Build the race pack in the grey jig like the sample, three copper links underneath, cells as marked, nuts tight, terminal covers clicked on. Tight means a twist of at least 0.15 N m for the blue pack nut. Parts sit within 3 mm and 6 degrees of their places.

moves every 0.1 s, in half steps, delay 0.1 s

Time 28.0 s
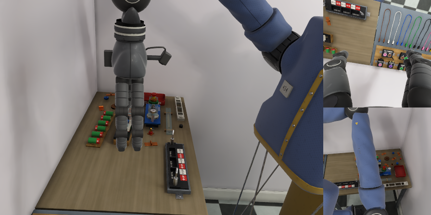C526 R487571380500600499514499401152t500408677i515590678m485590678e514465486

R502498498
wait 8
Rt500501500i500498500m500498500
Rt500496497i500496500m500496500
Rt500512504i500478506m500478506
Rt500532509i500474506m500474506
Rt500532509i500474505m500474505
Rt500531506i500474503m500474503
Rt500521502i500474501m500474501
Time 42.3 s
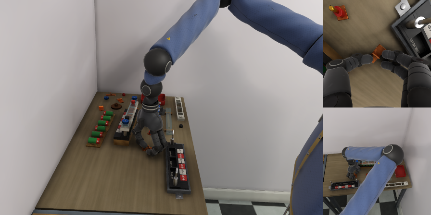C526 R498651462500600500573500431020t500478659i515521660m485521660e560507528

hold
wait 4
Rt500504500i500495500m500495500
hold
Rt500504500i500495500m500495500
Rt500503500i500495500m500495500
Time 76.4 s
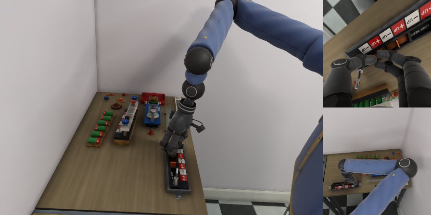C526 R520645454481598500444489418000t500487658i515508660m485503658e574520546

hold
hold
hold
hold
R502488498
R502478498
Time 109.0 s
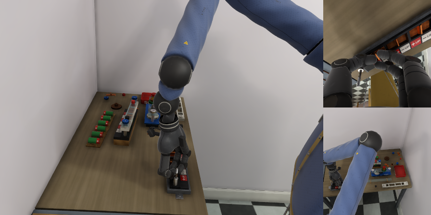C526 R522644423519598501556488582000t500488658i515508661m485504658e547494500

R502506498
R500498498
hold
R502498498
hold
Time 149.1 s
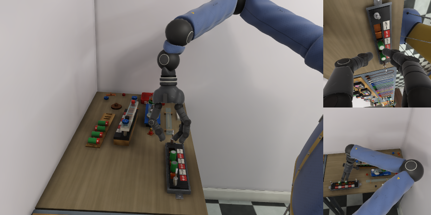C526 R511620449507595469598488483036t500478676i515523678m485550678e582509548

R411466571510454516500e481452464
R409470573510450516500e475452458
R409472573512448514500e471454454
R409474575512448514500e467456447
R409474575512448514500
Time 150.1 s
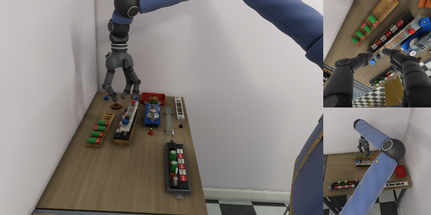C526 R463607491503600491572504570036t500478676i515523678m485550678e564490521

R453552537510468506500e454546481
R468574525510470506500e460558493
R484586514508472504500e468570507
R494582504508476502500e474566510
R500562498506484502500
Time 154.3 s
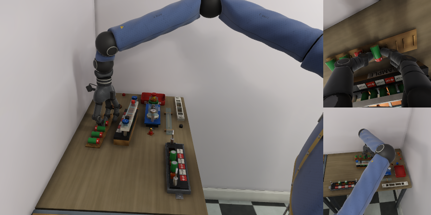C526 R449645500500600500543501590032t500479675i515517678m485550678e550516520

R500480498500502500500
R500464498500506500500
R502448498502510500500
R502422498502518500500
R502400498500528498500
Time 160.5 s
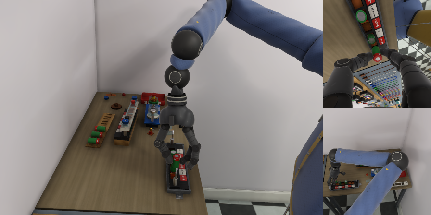C526 R521628419507595471592483465032t500478675i515516678m485550678e564518537

R502508502490498502500
R502508500490500502500e522526528
R500508498492500502500e518520522
R502508496e508514512
R502508496e502512506
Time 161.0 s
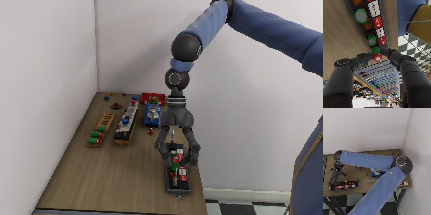C526 R521631420506593464592481467032t500478675i515516678m485550678e568524542

R500508496e500512504
R500510498e502510506
R500508498e502508506
R500508498e502506506
R502508496
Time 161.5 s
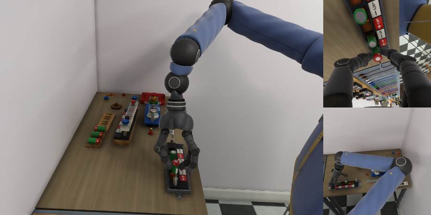C526 R521634420506593464592481467032t500478675i515516678m485550678e567525542

R502508496500500500500
R500508498
R500510498
R502510498
R502508498
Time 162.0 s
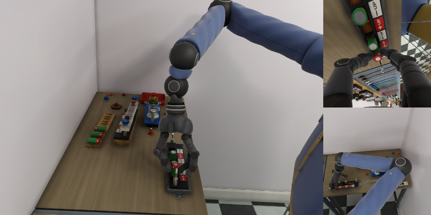C526 R521637420506593464592481467032t500478675i515516678m485550678e567528542

R500508498
R500508498
R500508498
R500506498
hold
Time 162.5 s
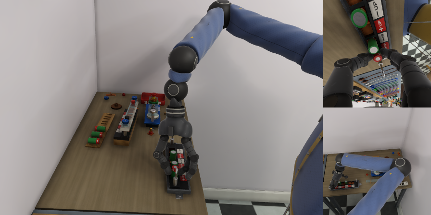C526 R521640420506593464592481467032t500478675i515516678m485550678e566530542

hold
hold
Rt500499502i500505499
Rt500499503
Rt500501503i500505499
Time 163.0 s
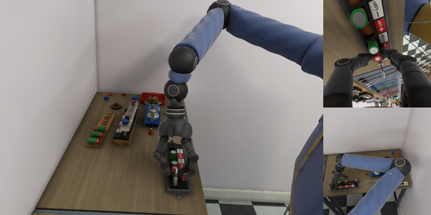C526 R521640420506593464592481467035t500477677i515519677m485550678e566530542

Rt500501501i500506500
Rt500501499i500503501
Rt500500497i500501501
Rt500497498i500499501
Rt500499498
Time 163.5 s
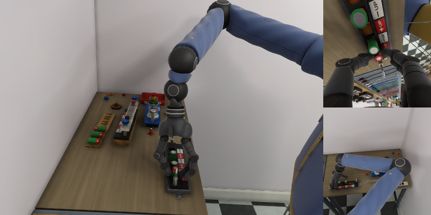C526 R521640420506593464592481467037t500477676i515523678m485550678e566530542

Rt500500499i500499500
Rt500501500
Rt500501501
hold
R502496498
R502484498
R500470498
R498448498502494502500
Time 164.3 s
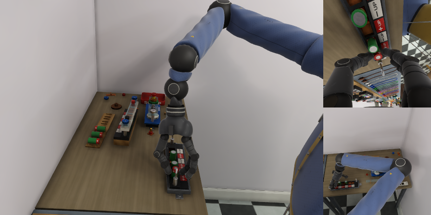C526 R521637420506593464592481467036t500478677i515523678m485550678e567528542

R496428502504488506500e514444496
R484420514504480508500e518432494
R470424528506472510500e518432492
R451436543508464512500e516438490
R437450557508458514500e512444486
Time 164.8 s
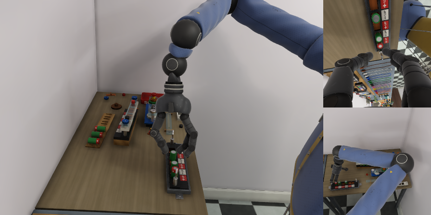C526 R516619425505595468598490484036t500478677i515523678m485550678e570514541

R427462569510452514500e506446480
R421472577512448516500e500448474
R419480577514444516500
R417480579516442516500
R417482579516442514500
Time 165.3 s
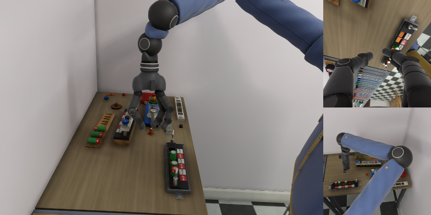C526 R492610448504598481592504538036t500478677i515523678m485550678e571496532

R417482581514442512500e483456454
R417484579514444510500e479458448
R417484579516446510500
R421488577514452508500
R425494575512458506500
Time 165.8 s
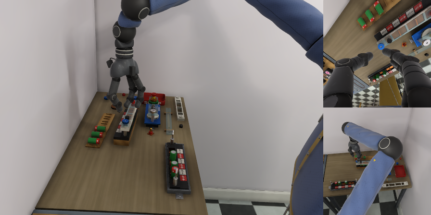C526 R469606471501600494561504579036t500478677i515523678m485550678e565486519

R431512567510466504500
R439532559510474504500
R451558545506486502500
R465578531504496502500
R480588518e468578517
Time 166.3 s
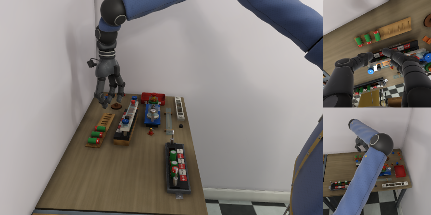C526 R455615486501600499543501590036t500478677i515523678m485550678e557490513

R492586508e474580524
R500566502
R502538496
R502516494
R502504496
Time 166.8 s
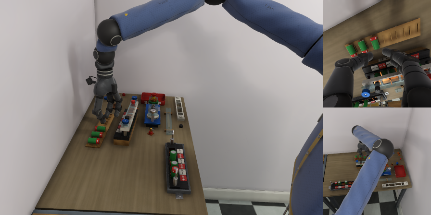C526 R453632488500600500543500590036t500478677i515523678m485550678e552504516

hold
hold
hold
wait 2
R498486498
R494480500
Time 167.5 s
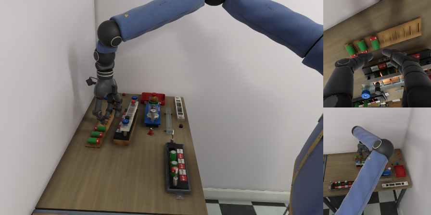C526 R453632488500600500544500590036t500478677i515523678m485550678e552504516

R486490500500498500500
R478508502
R482534500500498500500
R490550498500498500500
R498550498
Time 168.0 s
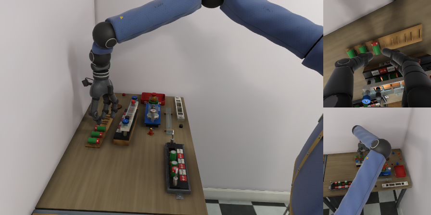C526 R448635488500600500542500591036t500478677i515523678m485550678e549506514

R500538498
R500526498
R502518496
R502508498
hold
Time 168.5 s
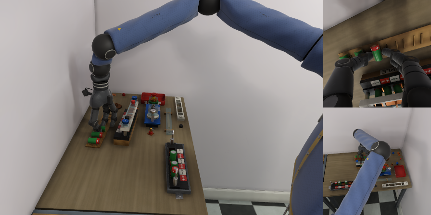C526 R448645488500600500542500591035t500478676i515522678m485550678e546513514

Ri500502501
Ri500503501
Rt500505501i500495501
Rt500507501
Ri500495501
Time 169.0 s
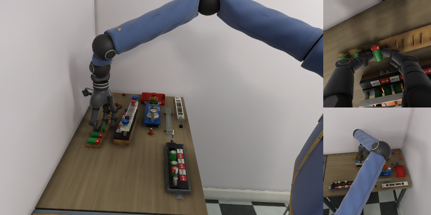C526 R448644488500600500542500591033t500479677i515520679m485550678e546513514

Rt500509499i500493500
Rt500509497i500491498
Rt500510495i500489496
Rt500507495i500490496
Rt500505496
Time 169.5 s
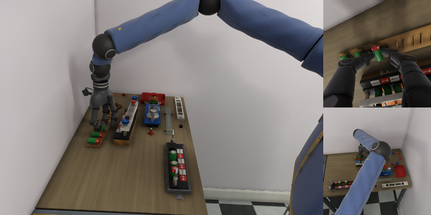C526 R448644488500600500542500591030t500482677i515519680m485550678e547513514

Rt500505495i500490496
Rt500506496i500489496
Rt500507497
hold
hold
R500490496
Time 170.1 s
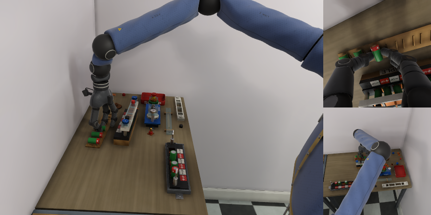C526 R448645489500600500542500591031t500481675i515518679m485550678e546513514

R500480496
R500462498500504500500
R502442498500512500500
R502414496500522500500
R502394496500532500500
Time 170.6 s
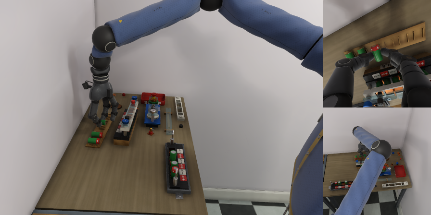C526 R448632488500600500550500586031t500481675i515518679m485550678e549507514

R512390494500538500500
R524398490500540498500
R542416487500538498500e532460513
R558434481500540498500
R580456477500544498500
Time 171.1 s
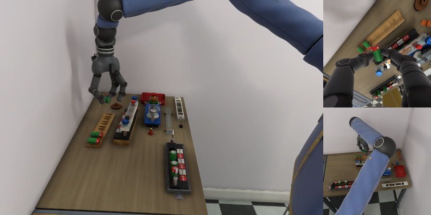C526 R457607486500600500579501562030t500481675i515518679m485550678e560494519

R596476474500546500500e553476547
R611494470500552498500e559474545
R619506464500556498500e557492551
R623514462500556498500e553512557
R623514464500556498500e551518557
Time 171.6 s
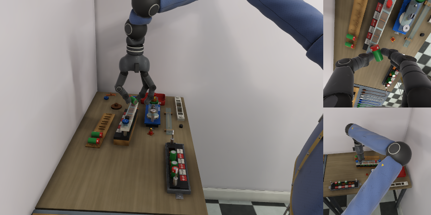C526 R487606478499600500599501516030t500481675i515518679m485550678e577489534

R623518466498554498500e549522553
R621524466498552498500e543528549
R607538468498544498500e529532538
R586550473500534496500
R556558481500526496500
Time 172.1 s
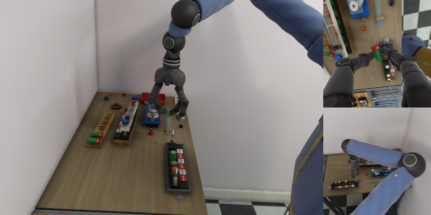C526 R517615470499600500596501472030t500481675i515518679m485550678e587496545

R528558488498518498500
R510542496
R504526502500502498500
R502518504
R502516502
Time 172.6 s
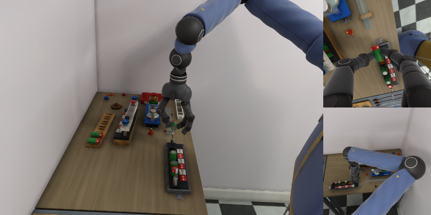C526 R521626470500600500593500464030t500481675i515518679m485550678e585503548

R502518500e500512506
R500518498e498510504
R500514494
R500508492
R502504492
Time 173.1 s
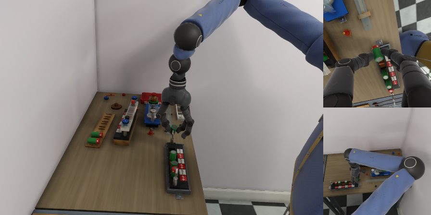C526 R520630469500600500593500464030t500481675i515518679m485550678e583505547

R502498494
R500486500
R500468502
R500440500498500500500
R500416494496500500500e534458503
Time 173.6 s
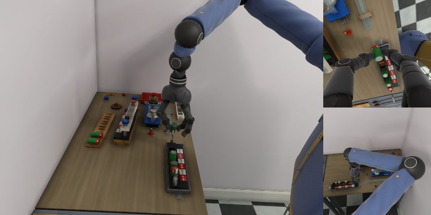C526 R521626470500600500593500464030t500481675i515518679m485550678e585504548

R500408484490502498500e540462507
R500416476482502494500e540480515
R501440468480500494500
R499470460480500494500
R499508458480500494500
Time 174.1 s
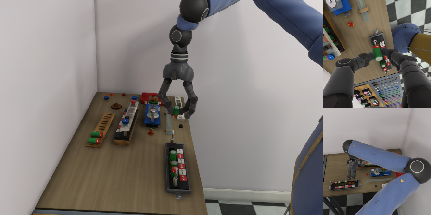C526 R521606463504599485593491464030t500481675i515518679m485550678e594497550

R501540464482502496500
R500570474484502498500e490566522
R502590484488500498500e486576522
R502586492e484584522
R502572496498500500500e488568516
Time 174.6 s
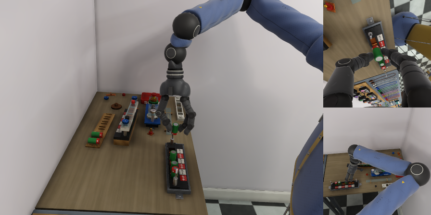C526 R521623457507596473592483465030t500481675i515518679m485550678e590510554

R502552496
R502532496
R502514498
hold
R500498498
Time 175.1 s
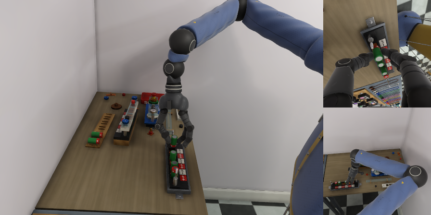C526 R521633457507596472592483465030t500481675i515518679m485550678e587521555

hold
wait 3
R500500498496500500500
R500504500488500502500
R498506504482502502500
R498508504482502500500
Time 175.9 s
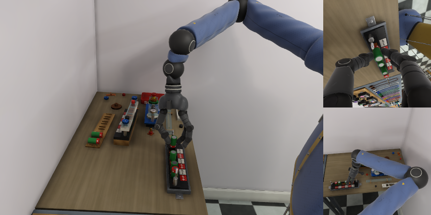C526 R520634457506595468592482466030t500481675i515518679m485550678e590523558

R498508502484500500500
R498508498
R500508496
R500508496
R502508498
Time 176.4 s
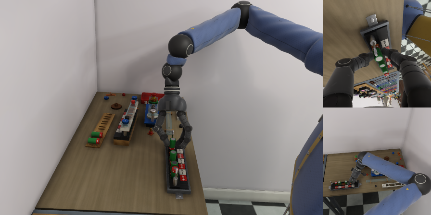C526 R520637457506591458592479468030t500481675i515518679m485550678e594530562

R502508498
R502508498
R500504498
hold
hold
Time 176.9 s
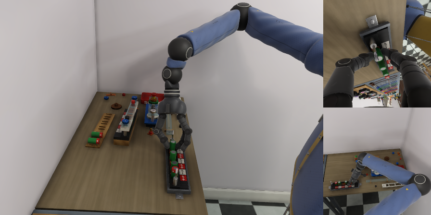C526 R520639457506591458592479468030t500481675i515518679m485550678e594532562

Rt500496502i500504500
Rt500493503i500506500
Rt500491503i500505499
Rt500495501i500504500
Rt500501499i500501500
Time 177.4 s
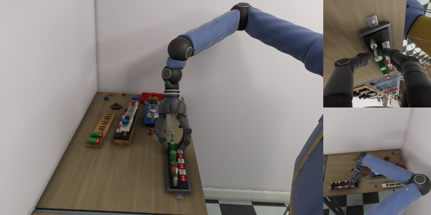C526 R520639457506591458592479468041t500473678i515524678m485550678e594532562

Rt500504499i500499500
Rt500504499
hold
hold
R502482498
R500464498500498502500e508480500
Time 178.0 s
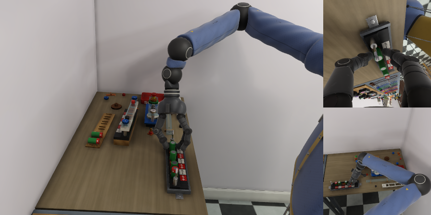C526 R520638457506591458592479468037t500477677i515523678m485550678e595531562

R498442498502492506500e508458494
R492424498506482508500
R474418504508470512500
R452422509510462516500
R430436515512452520500
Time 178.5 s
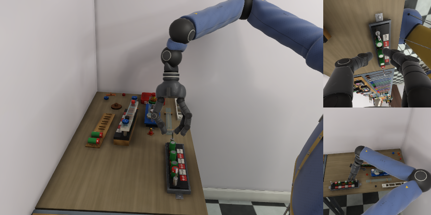C526 R514619459505593464599490487036t500477677i515523678m485550678e593515557

R412448521514442522500e447428441
R400460524516434520500e435424427
R394468526520430520500e431430419
R392474526520428520500e429440413
R392478526520428518500e431444409
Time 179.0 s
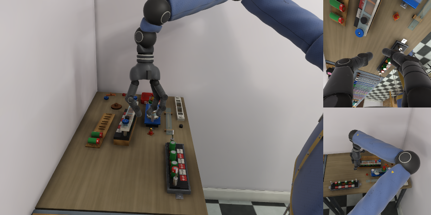C526 R486609467504598481587506548036t500477677i515523678m485550678e575496537

R394482526520432514500e432454405
R396488526518438512500e434466405
R406506524516450508500
R422522521514460506500
R438548517510472504500
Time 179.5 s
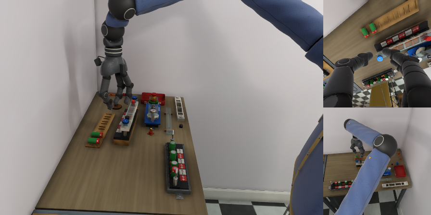C526 R459609474502600497549502587036t500477677i515523678m485550678e558488513

R452568513506482504500
R470586508
R486590502
R498572500
R502544496502500502500
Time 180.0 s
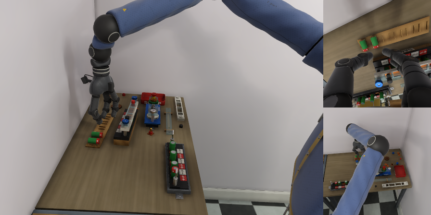C526 R451630477501600499542501591036t500477677i515523678m485550678e549501510

R502518496
R502504496
hold
hold
hold
hold
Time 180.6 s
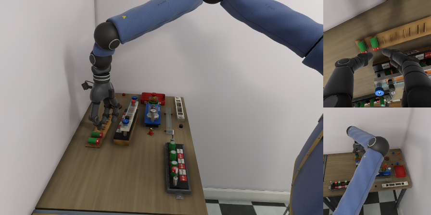C526 R452632477500600500542500591036t500477677i515523678m485550678e548502510

hold
R500488498
R496480498
R486490498
R478508496
R482534496
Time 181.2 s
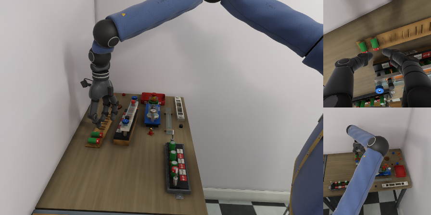C526 R450630477500600500542500591036t500477677i515523678m485550678e548502509

R492550498
R498550498
R500540496
R502526496
R502516496
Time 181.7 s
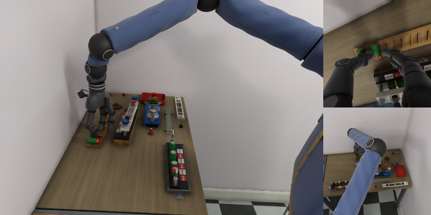C526 R447643477500600500542500591036t500477677i515523678m485550678e543511508

R502508498
hold
hold
Rt500503500i500494500
Rt500506500i500495501
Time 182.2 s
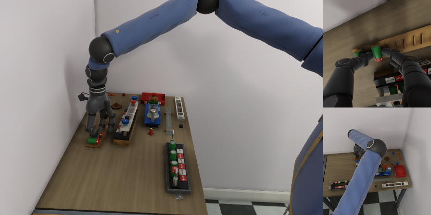C526 R447645477500600500542500591035t500479676i515522678m485550678e543511508

Rt500507500i500495501
Rt500508500i500494500
Rt500508499i500493499
Rt500508498i500490498
Rt500507496i500489496
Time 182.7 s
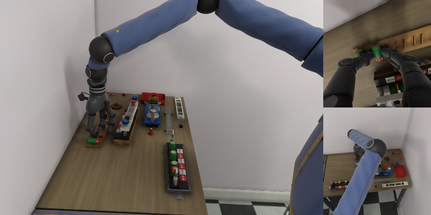C526 R447644476500600500542500591030t500482678i515520680m485550678e543511508

Rt500505496
Rt500502496
Rt500503496i500489496
Ri500489496
hold
